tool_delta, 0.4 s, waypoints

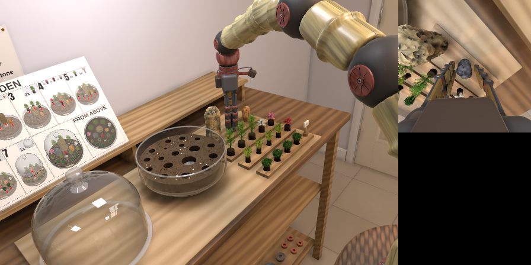R 62 568 1049, 0 100 0, -2 0 100, 51. Camera 644, -5 51 86, 100 9 0

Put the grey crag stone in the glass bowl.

R500500499500500500477
